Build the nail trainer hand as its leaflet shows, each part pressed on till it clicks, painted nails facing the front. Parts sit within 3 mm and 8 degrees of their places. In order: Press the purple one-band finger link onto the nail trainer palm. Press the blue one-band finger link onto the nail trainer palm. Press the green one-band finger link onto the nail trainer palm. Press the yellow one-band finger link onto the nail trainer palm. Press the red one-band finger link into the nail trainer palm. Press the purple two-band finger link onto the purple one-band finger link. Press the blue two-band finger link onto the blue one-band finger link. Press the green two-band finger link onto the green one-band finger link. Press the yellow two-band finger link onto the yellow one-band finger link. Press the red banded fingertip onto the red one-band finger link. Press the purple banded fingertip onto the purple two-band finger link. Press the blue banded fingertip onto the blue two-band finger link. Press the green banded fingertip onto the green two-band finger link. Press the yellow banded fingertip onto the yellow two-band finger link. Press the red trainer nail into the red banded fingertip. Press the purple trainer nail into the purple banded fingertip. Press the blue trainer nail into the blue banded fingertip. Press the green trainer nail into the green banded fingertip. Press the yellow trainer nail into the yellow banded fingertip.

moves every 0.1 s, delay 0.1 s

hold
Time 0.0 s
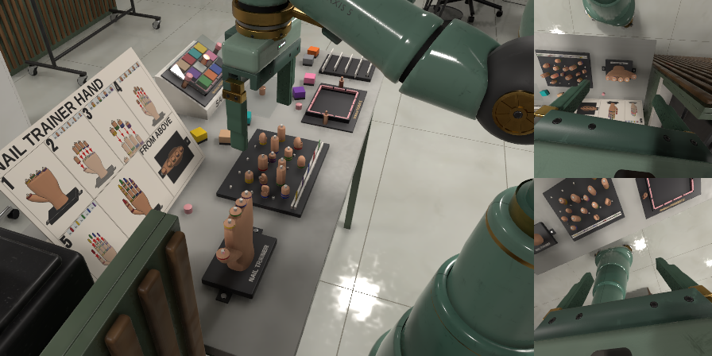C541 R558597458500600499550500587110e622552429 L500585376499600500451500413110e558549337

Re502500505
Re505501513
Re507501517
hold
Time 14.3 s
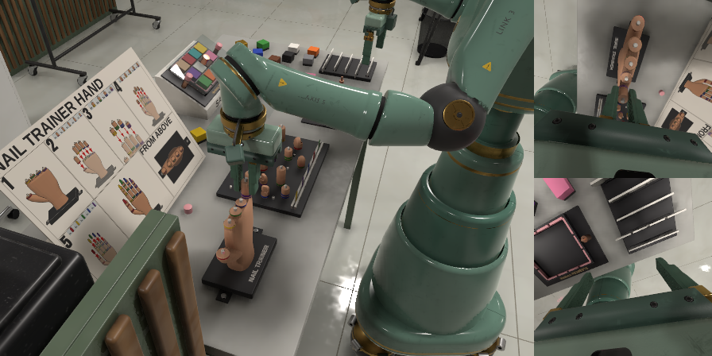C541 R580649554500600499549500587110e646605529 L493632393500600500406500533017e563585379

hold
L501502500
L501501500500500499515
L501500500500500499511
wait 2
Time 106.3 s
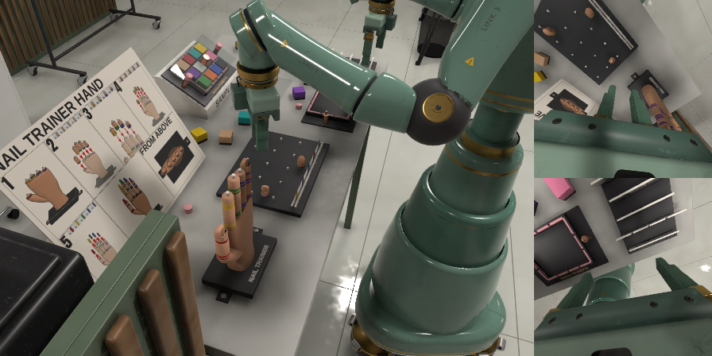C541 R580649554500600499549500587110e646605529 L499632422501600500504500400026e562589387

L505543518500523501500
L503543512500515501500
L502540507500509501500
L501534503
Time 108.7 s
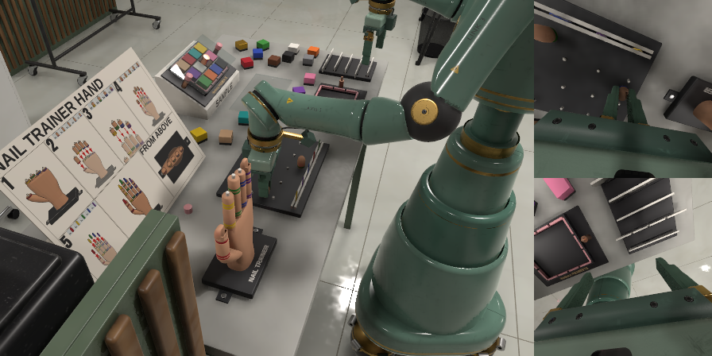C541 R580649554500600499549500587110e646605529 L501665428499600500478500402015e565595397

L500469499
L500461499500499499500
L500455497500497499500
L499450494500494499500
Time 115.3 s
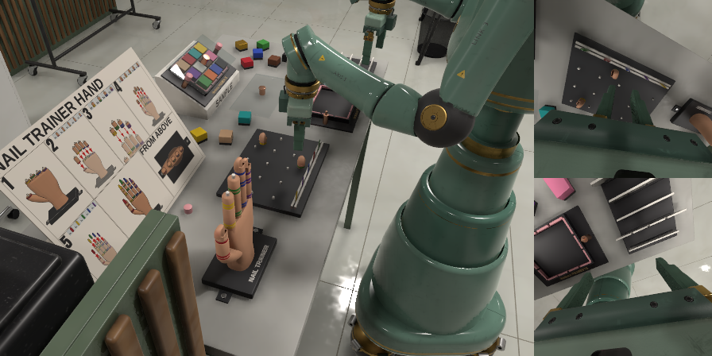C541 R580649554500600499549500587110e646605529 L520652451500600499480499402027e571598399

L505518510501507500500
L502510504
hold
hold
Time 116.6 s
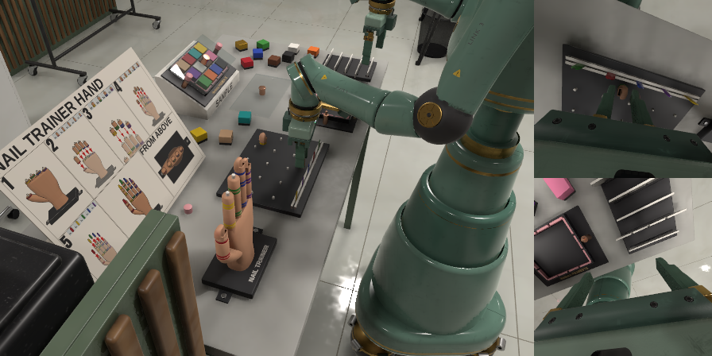C541 R580649554500600499549500587110e646605529 L522667453500600500474500403027e572599402

L500500500
hold
hold
L500499500
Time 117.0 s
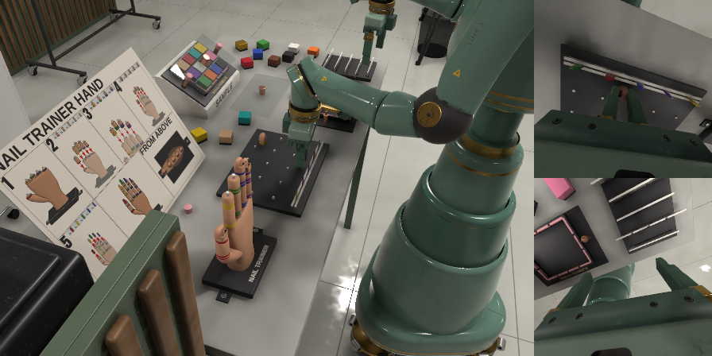C541 R580649554500600499549500587110e646605529 L522667453500600500474500403016e572599402

L500490500
L500480499
L499473496500502500500
L497469493500505500500
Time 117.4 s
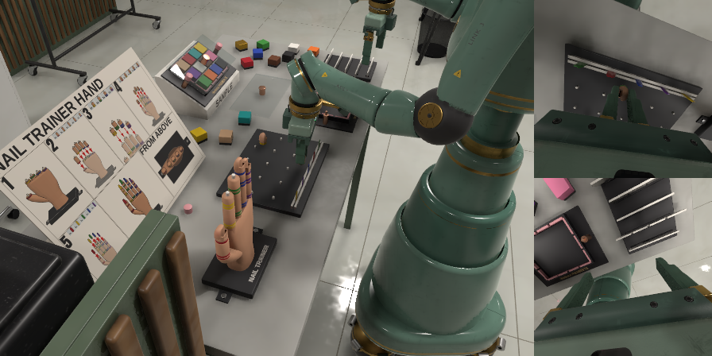C541 R580649554500600499549500587110e646605529 L522661453499600500474500403016e572599400

L494467486500510499500
L490465479500514499500
L486463470500519499500
L484462464500523500500
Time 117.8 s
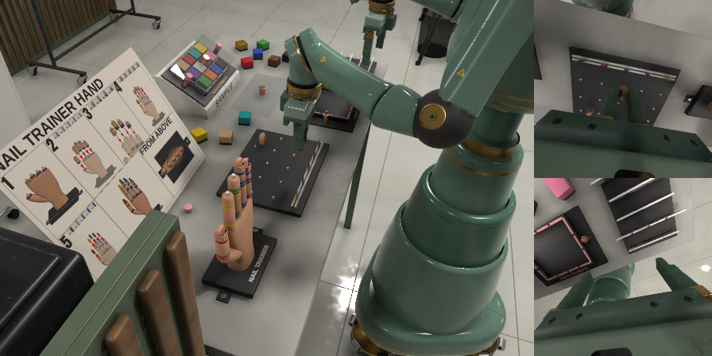C541 R580649554500600499549500587110e646605529 L518646446499600501458500409016e567593391

L483461461500526500500e486476468
L483461461499526499500e487474470
L482461461499526499500e488472471
L481463461500525500500e490472473
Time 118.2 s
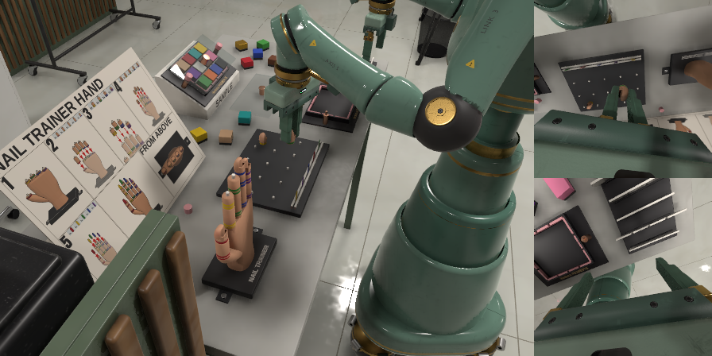C541 R580649553500600499549500587110e646605529 L511630430500600500428500431016e562582377

L482464461500525500500e493473475
L483466461500526500500e494474478
L482468461500526500500e496477482
L482472461499525500500e497481487
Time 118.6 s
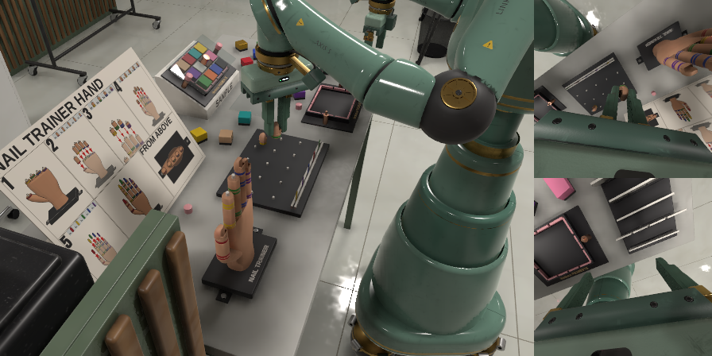C541 R580649554500600499549500587110e646605529 L503615413500600501407500464016e560572368

L483476462499525500500e498486490
L483479462500525500500e498490494
L483484462500525500500e498495498
L483489463499524501500
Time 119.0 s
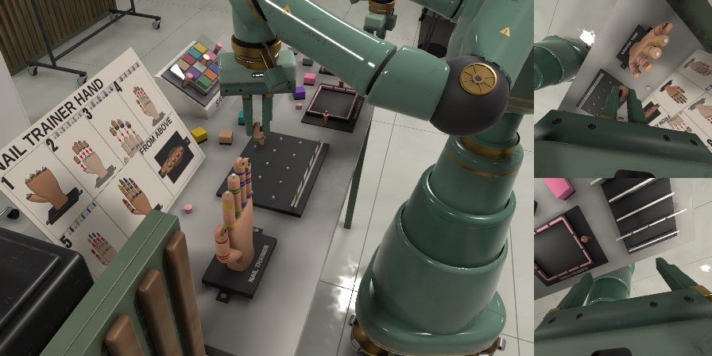C541 R580649554500600499549500587110e646605529 L496604396500600501400500500016e559567365

L486494468499521501500e497497499
L489496475499517500500e497494498
L492497483499511500500e498495499
L495499490500507501500e499499500
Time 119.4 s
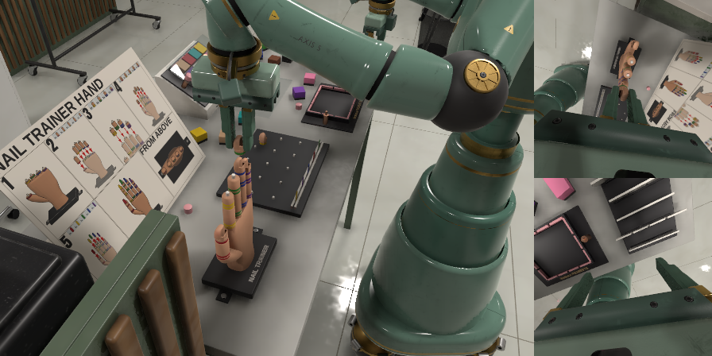C541 R580649553500600499549500587110e646605529 L490602384501600500404500529016e557565365

Le500502501
hold
hold
hold
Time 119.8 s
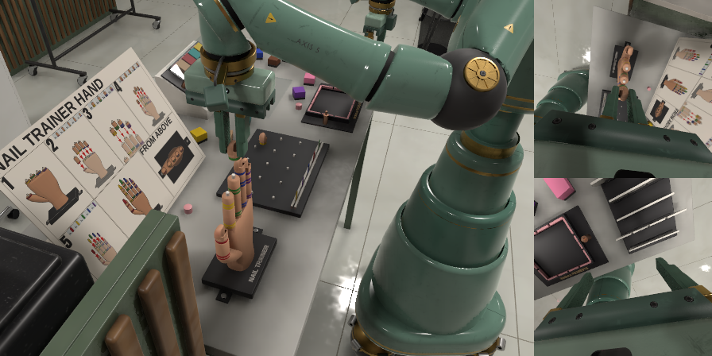C541 R580649553500600499549500587110e646605529 L489602382500600500406500533016e558566365

hold
L499506500499500500500
L498514500
L498517500
L499516500500500500500
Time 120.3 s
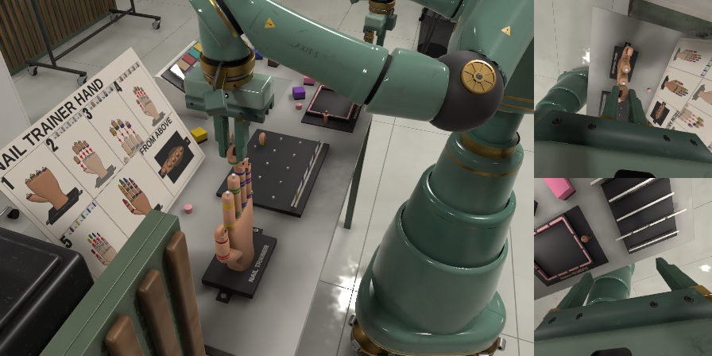C541 R580649554500600499549500587110e646605529 L489607382500600500406500533016e558569367

L500512500
L501510500
L501507500
L501507500
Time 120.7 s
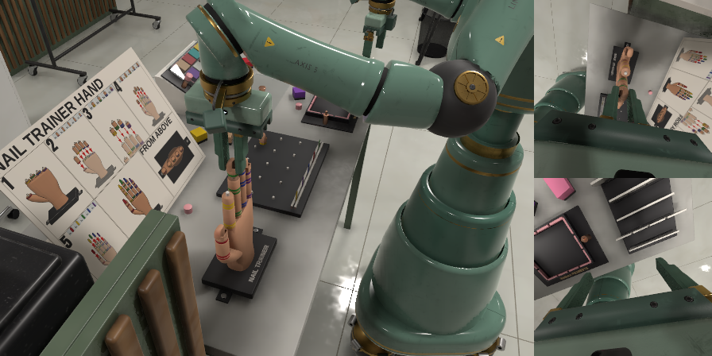C541 R580649554500600499549500587110e646605529 L488611382500600500406500533016e558571369

L501507500
L501508500
hold
hold
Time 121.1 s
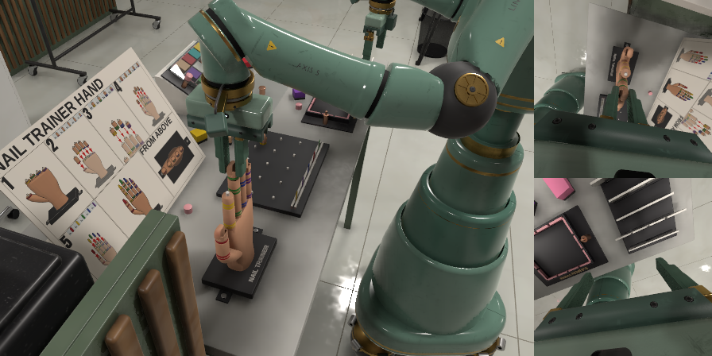C541 R580649554500600499549500587110e646605529 L488612382499600499406500533016e558572369

L501505500
hold
hold
L501502500e500503503
L501500500500500499514
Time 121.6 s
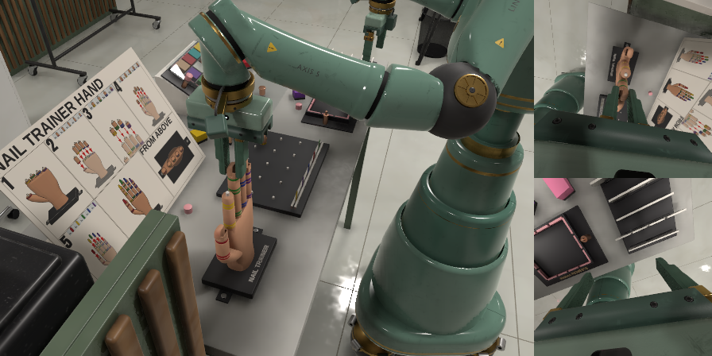C541 R580649554500600499549500587110e646605529 L488612382500600500406500533016e559573370

L501500500500500499512
hold
hold
L500498500
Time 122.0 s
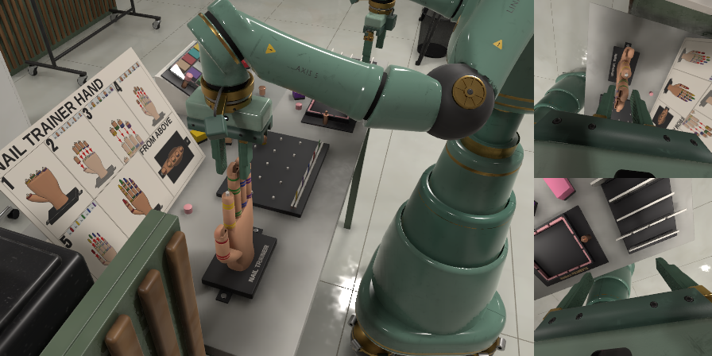C541 R580649554500600499549500587110e646605529 L489612382500600500406501533028e558573370

L500493500
L500487500
L500483500
L500482501
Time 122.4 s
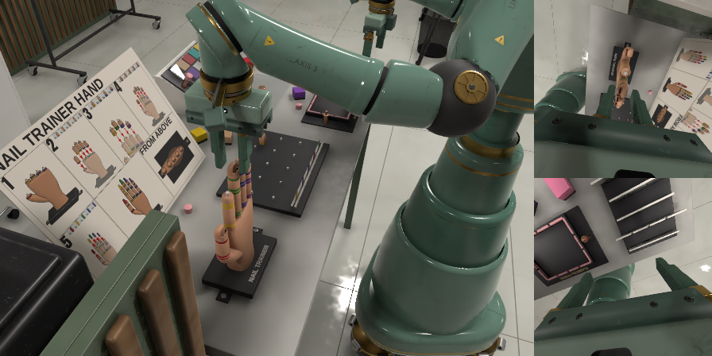C541 R580649553500600499549500587110e646605529 L489608382500600500406500533028e558569368

L501484504500499500500
L501488509500496500500
L502494518500493500500
L504498528500490500500e495499503
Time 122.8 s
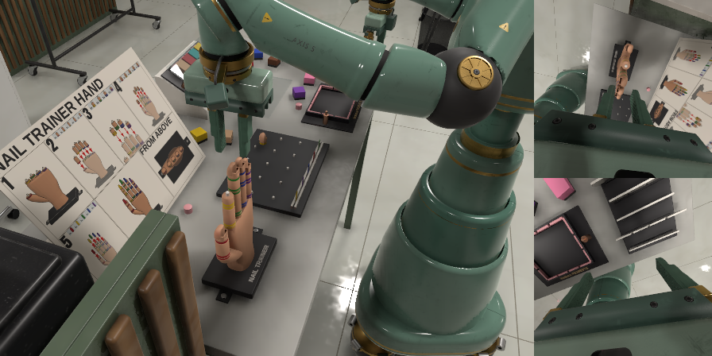C541 R580649553500600500549500587110e646605529 L489603386500600499404500528028e556565366

L505504538500486500500
L505509546501482500500
L506515550501481500500e490510516
L506520551500481500500e491516522
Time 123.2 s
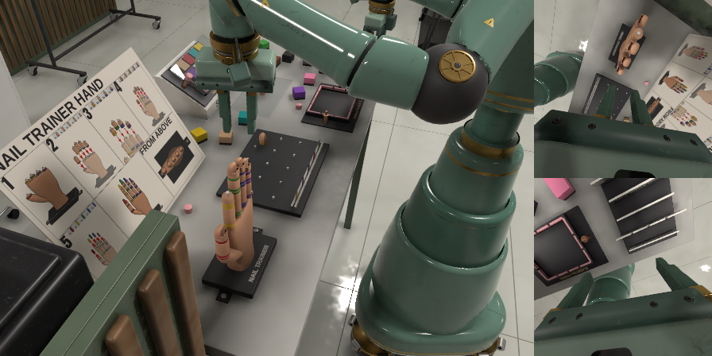C541 R580649554500600500549500587110e646605529 L491607405500600499400500504028e553567370

L506526551500481500500e492521527
L506529551501481500500e495523530
L507533551501481500500e498525534
L507536550500481501500e500526537
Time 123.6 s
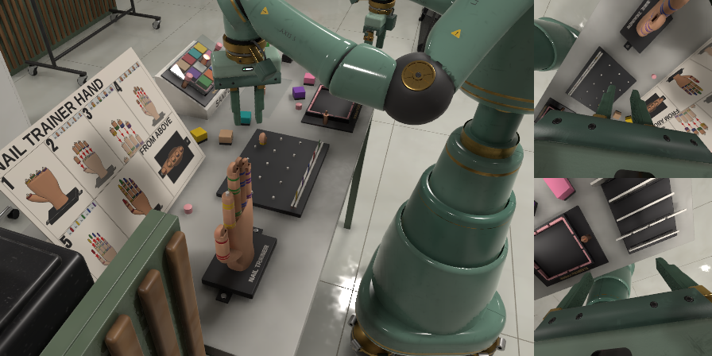C541 R580649553500600500549500587110e646605529 L493619427501600499403501475028e550577383

L507538550500481501500e502526540
L506538550500481501500
L506539551500481500500
L506538551500481500500
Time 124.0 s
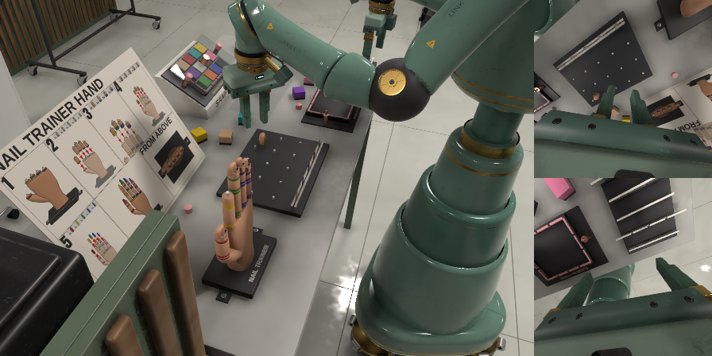C541 R580649554500600500549500587110e646605529 L496636448501600499414500449028e550586402

L507536550500481501500
L506534548501481501500
L505531541501484501500
L505527532500488501500
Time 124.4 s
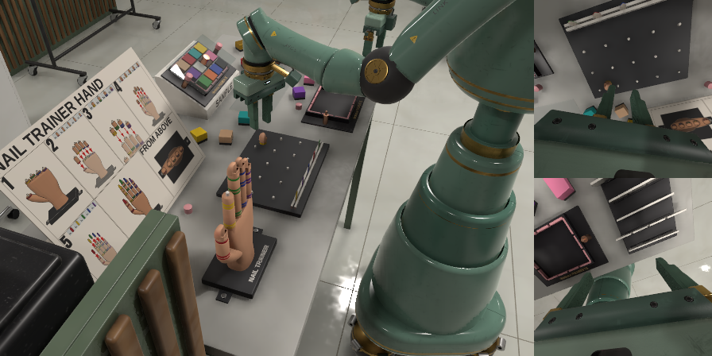C541 R580649554500600500549500587110e646605529 L499652471501600499433500426028e551589420

L503521521500492501500
L501515512500495501500
L501509505
L501503501501499501500
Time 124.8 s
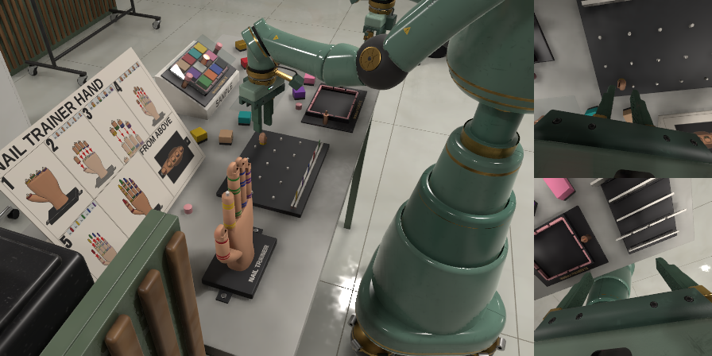C541 R580649554500600499549500587110e646605529 L499658475501600499437500422028e551589428

hold
L500500499500500500500
hold
hold
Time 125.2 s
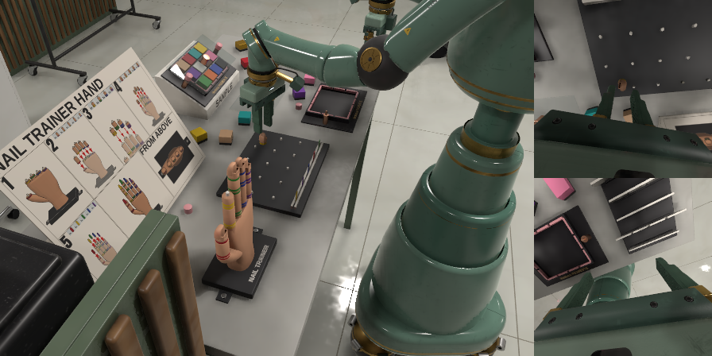C541 R580649554500600499549500587110e646605529 L499658475500600499438500422028e551589427

L500505501
L501512501501499500500
L501515500
L500515499
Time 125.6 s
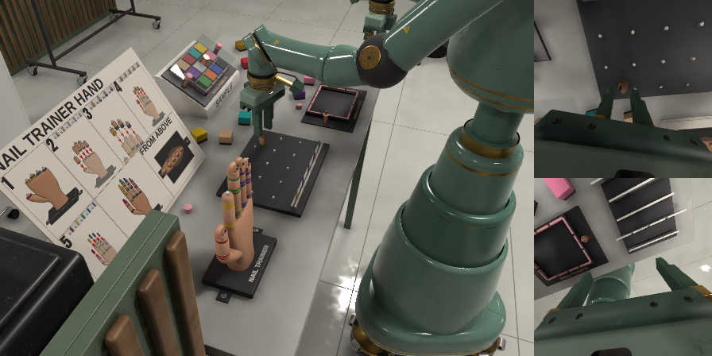C541 R580649554500600499549500587110e646605529 L499663476500600500438500421028e552589429

L499513500
L500510500
L501505500
L501502500500500500472
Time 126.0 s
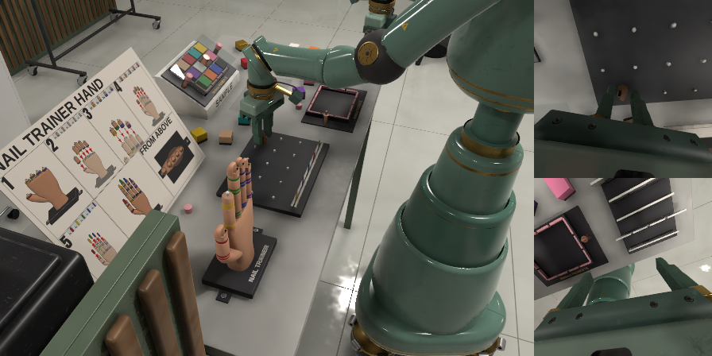C541 R580649554500600499549500587110e646605529 L499667476500600500438500421028e551589431

hold
hold
hold
L500498500
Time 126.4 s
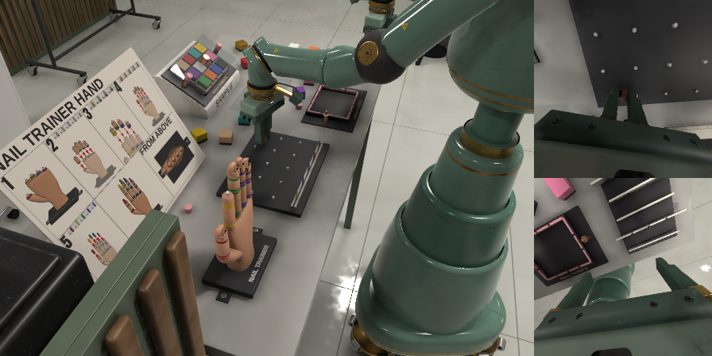C541 R580649554500600499549500587110e646605529 L499667476501600500438501421016e551589431

L500489500
L500479499
L500473496500501500500
L499470491500503500500
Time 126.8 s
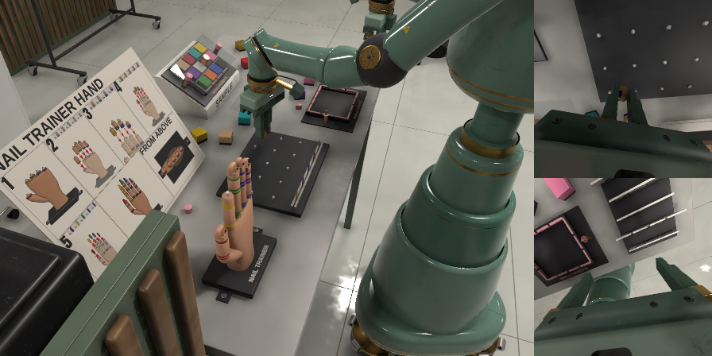C541 R580649554500600499549500587110e646605529 L499659475500600500438500422016e552590427

L498468482500506500500
L497466473500509500500
L495464463500513499500
L494462455499516499500
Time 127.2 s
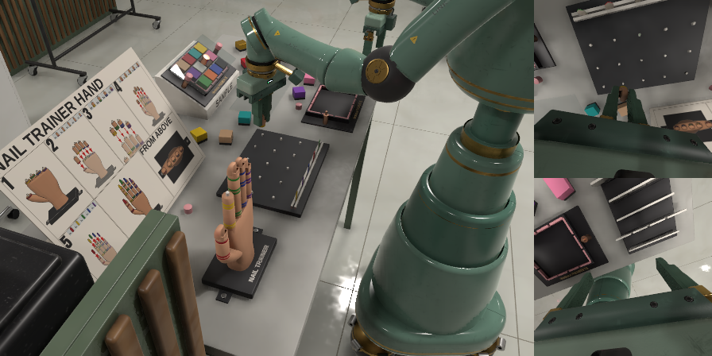C541 R580649554500600499549500587110e646605529 L497643462499600501426500433016e552590415

L494462451499517499500
L494461451500518499500
L494462451500518499500
L494463451499517499500
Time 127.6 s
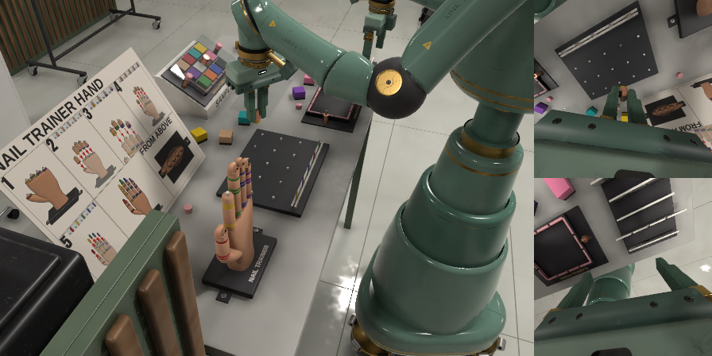C541 R580649554500600499549500587110e646605529 L495626441499600501411500454016e550584397

L494464451499517499500
L494465451500518499500e499477464
L494468451500518499500e502479467
L494470451500517500500e503479469
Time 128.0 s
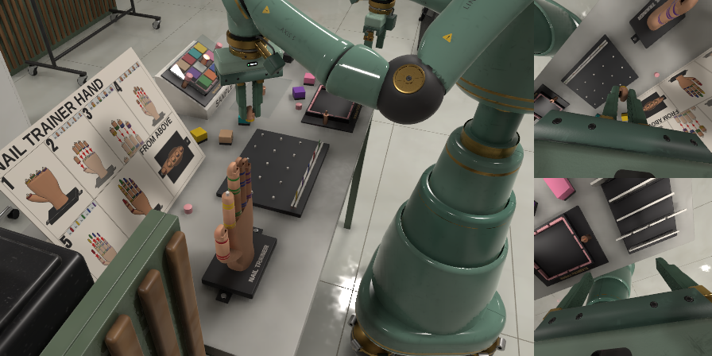C541 R580649554500600499549500587110e646605529 L493614423500600500403500476016e550575381

L494473451500517500500e505480472
L494477451500518500500e507482476
L494482452500517500500e507486481
L494486451499517500500e508491485
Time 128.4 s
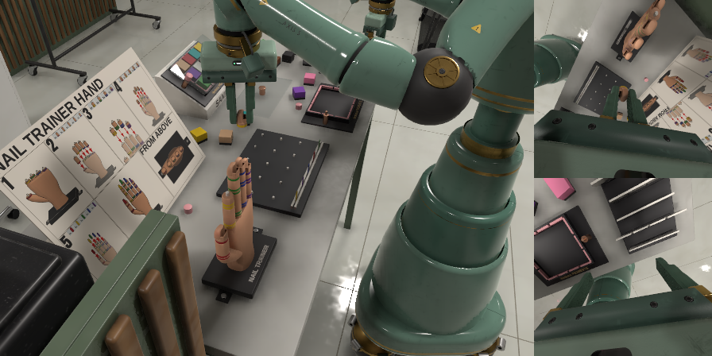C541 R580649553500600499549500587110e646605529 L490604402500600501400500501016e553568370

L494491451499517500500e508491486
L494495453500517500500e507491488
L495500460500515500500
L496504469499511500500
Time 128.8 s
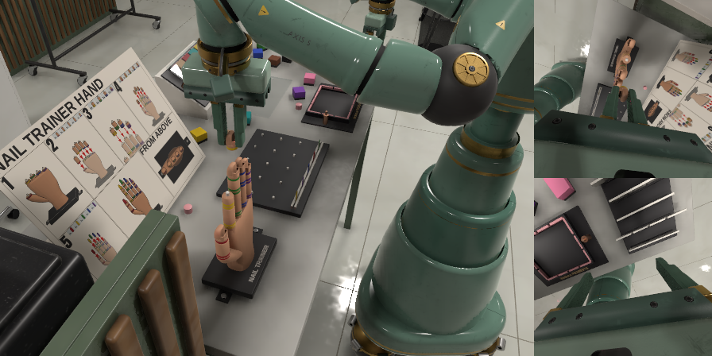C541 R580649553500600499549500587110e646605529 L488601383500600501403500526016e556565366

L498510480499507500500
L499512488499504501500
L500509495499502501500
hold
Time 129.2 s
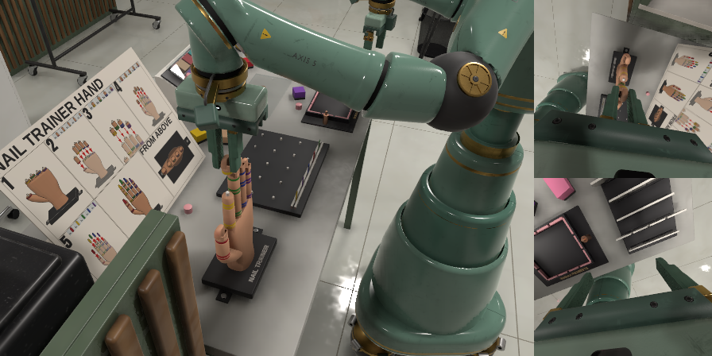C541 R580649554500600499549500587110e646605529 L487606376500600500406500533016e557568367

L500500500
hold
L500501500
L500506500
L499513499
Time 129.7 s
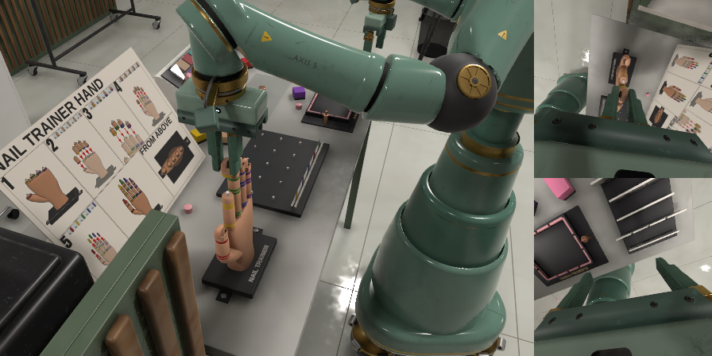C541 R580649553500600499549500587110e646605529 L487607376500600500406500533016e557569368

L499517500
L499516500500500500500e501512509
L500513500
L501509500
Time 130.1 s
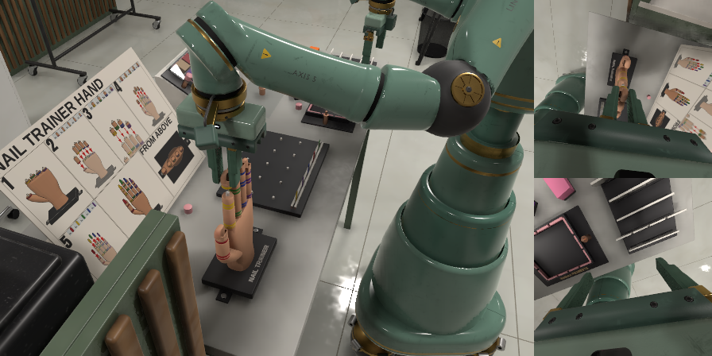C541 R580649553500600499549500587110e646605529 L486613376500600500406500533016e557573371

L501507500
L501506500
L501507501
L501508501
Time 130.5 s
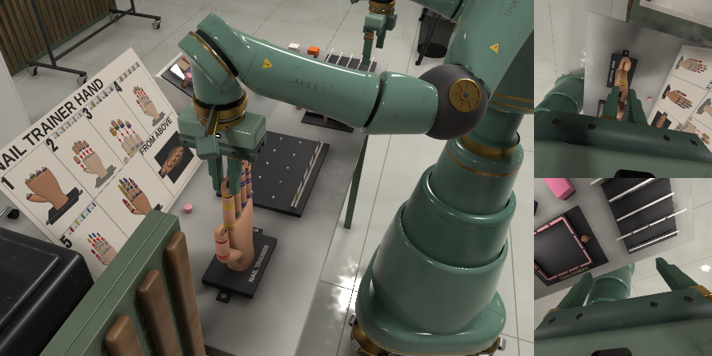C541 R580649554500600499549500587110e646605529 L486615376500600500406500533016e558574372

L501507501
hold
hold
hold
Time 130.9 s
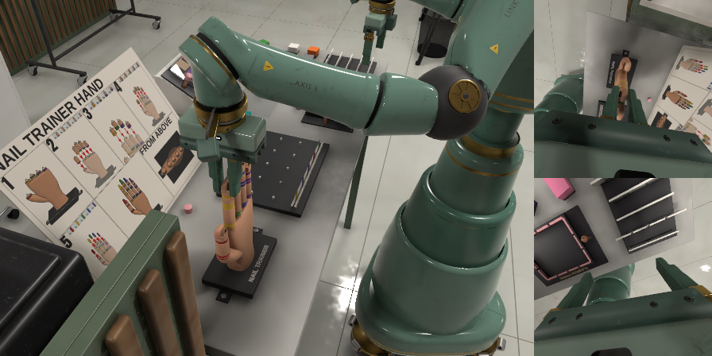C541 R580649554500600499549500587110e646605529 L486616376500600500406500533016e558575372

L501502501
L501501501501500499515
L501500501501500499512
L501500501500500500500
hold
